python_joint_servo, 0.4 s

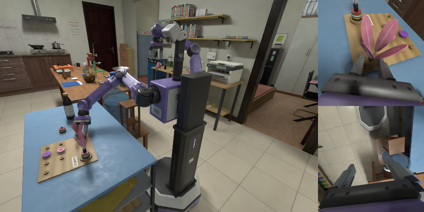R joints 154 19 66 73 21 -141 105, 414 -92 457, 0 0 -100, 0 100 0, 94. L joints 107 -4 -54 99 28 -61 -56, 271 598 29, -67 37 -64, 48 88 0, 39. Torso joints 601. Base. Camera -617 675 604, 71 -56 -42, -61 -79 4
right.servo_j([2.689, 0.340, 1.143, 1.273, 0.372, -2.468, 1.834])
right.gripper.move(0.094)
left.servo_j([1.869, -0.077, -0.947, 1.723, 0.488, -1.060, -0.974])
left.gripper.move(0.039)
torso.move(0.601)
base.move(0.000, 0.000, 0.000)

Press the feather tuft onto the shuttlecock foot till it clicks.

left.servo_j([1.866, -0.073, -0.946, 1.725, 0.485, -1.049, -0.978])
left.gripper.move(0.000)
